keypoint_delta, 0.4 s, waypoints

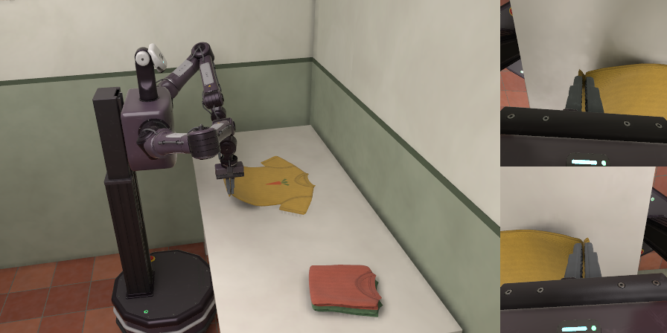R -103 998 1564, 0 100 0, -98 0 -18, 3. L -156 997 1861, 0 100 0, 98 0 18, 4. Base. Camera 1087, -1 49 87, 100 2 0

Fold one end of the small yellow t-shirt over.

R494453506494500498503499500 L495453506505501501496501500
